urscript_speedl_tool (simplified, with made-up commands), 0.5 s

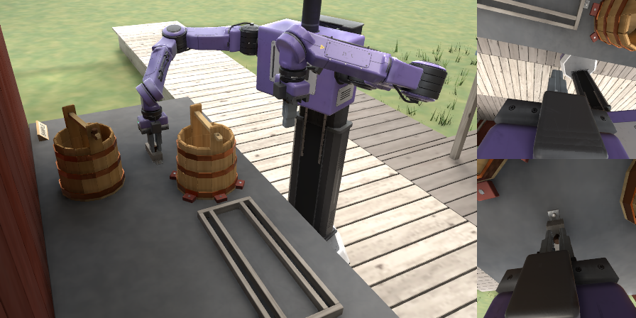R -284 746 1285, 0 100 0, -90 0 -44, 14. L 142 501 1007, 0 100 0, -44 0 90, 0. Base. Camera 1595, 1 52 85, 100 -1 0

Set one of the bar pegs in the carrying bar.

right: speedl(in_tool([0.086, -0.030, -0.178, 0.00, 0.00, 0.00]), a=5)
right: rq_move(255)
left: speedl(in_tool([0.000, 0.000, 0.000, 0.00, 0.00, 0.00]), a=5)
left: rq_move(255)
set_base([0.000, 0.000, 0.000])
